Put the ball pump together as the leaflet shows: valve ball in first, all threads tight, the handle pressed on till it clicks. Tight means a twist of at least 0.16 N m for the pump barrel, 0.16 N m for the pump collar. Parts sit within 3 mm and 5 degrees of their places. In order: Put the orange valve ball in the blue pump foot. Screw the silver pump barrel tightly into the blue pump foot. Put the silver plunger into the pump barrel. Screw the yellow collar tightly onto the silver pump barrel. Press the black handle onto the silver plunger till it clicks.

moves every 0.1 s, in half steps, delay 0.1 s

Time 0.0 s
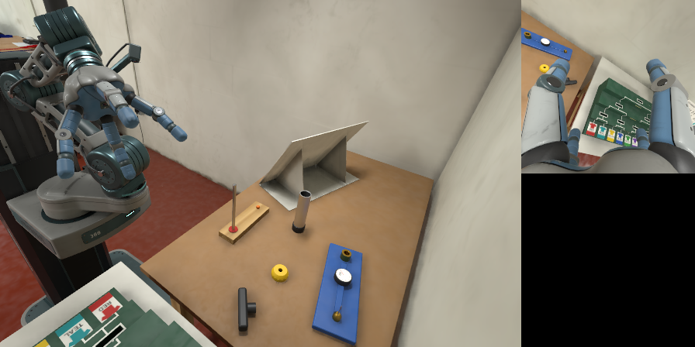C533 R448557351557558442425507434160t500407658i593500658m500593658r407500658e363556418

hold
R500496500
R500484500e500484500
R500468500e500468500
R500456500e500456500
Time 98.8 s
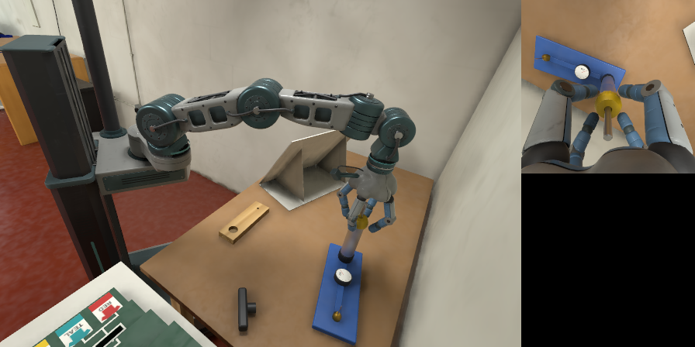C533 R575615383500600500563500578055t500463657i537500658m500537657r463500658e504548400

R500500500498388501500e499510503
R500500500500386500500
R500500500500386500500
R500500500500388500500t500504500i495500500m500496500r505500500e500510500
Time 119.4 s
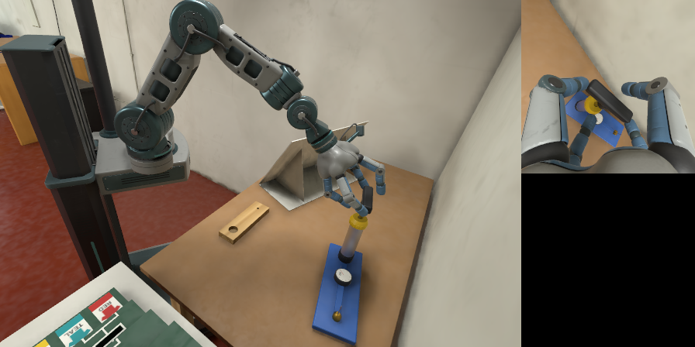C533 R572597385567570475464500407094t500444657i541500656m500558657r459500656e468513408

R500504500t500503500i503500501m500494500r496500501
R498500501500500500500t500499500i506500501m500499500r494500501
R498496501t500498500i507500501m500502500r493500501
R494490502t500496500i507500501m500504500r493500501
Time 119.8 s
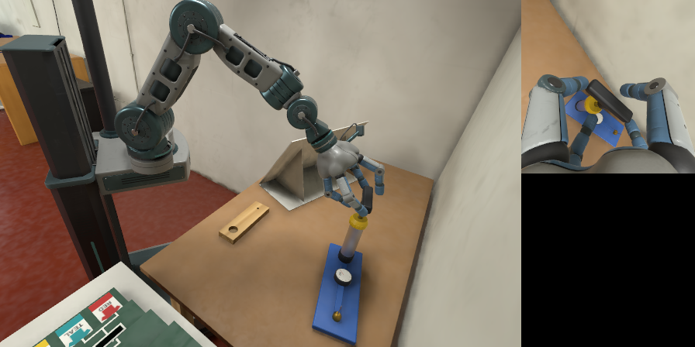C533 R572597385567570475464500407097t500443657i541500656m500559658r459500656e468513408

R485470505t500490500i518500501m500510500r482500501
R473452509501500502500t500487500i523500501m500514500r477500501
R461434515502500506500t500493500m500507500r481500501
R452426520503500509500i511500500m500501500r489500500
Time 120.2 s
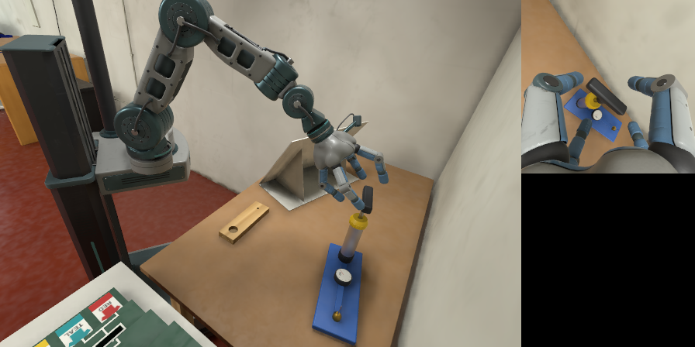C533 R566588386566571475464500407121t500431658i563500657m500571658r437500657e460509409

R446422522504500511500t500501500
R444426521504500513500m500498500
R455440517504500511500
R468456513503500508500r499500500
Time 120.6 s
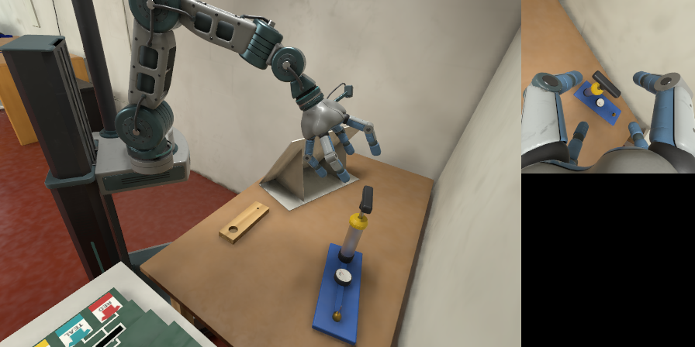C533 R555573391561576477465500406119t500431657i568500657m500569658r432500657e447504410

R484476508502500506500
hold
hold
hold
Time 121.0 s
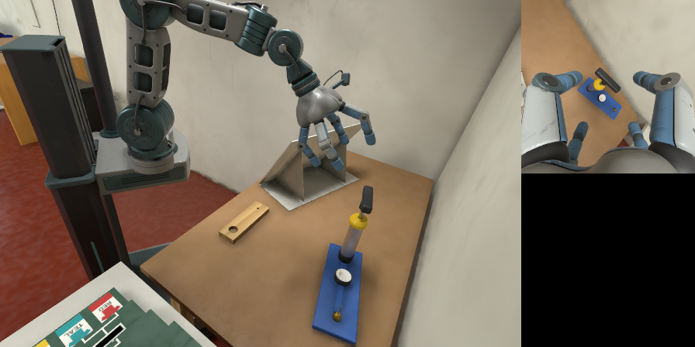C533 R553570392559578478465500406118t500431657i568500657m500569658r432500657e445504410

hold
hold
hold
hold
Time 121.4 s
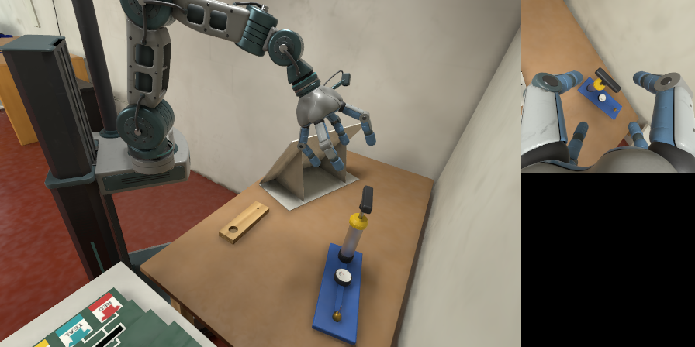C533 R553570392559578478465500406118t500431657i568500657m500569658r432500657e445504410

hold
hold
hold
hold
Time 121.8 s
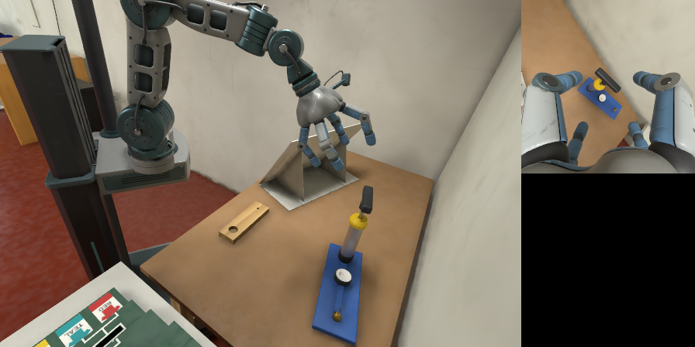C533 R553570392559578478465500406118t500431657i568500657m500569658r432500657e445504410

done
